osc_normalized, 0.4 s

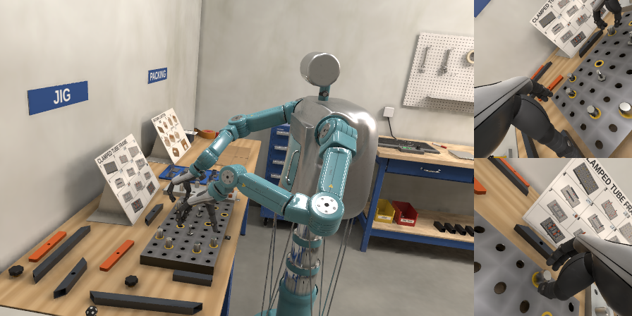R 557 -74 77, 1 -1 -100, 99 -17 1, 34, tips 15 22 125, 24 71 126, 7 71 125. L 462 300 167, 0 0 -100, -94 34 0, 96, tips 15 12 123, 21 -106 124, 4 -106 125. Base. Camera 442 1331 733, -8 -95 -30, -99 5 10

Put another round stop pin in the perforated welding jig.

[0.071, -0.362, 0.124, 0.000, 0.000, 0.000, 0.29, 0.000, 0.000, 0.000, 0.000, 0.000, 0.000, 0.000, 0.000, 0.000, 0.000, 0.000, 0.000, 0.000, 0.000, 0.000, -1.00, 0.000, 0.000, 0.000, 0.000, 0.000, 0.000, 0.000, 0.000, 0.000, 0.000, 0.000, 0.000]
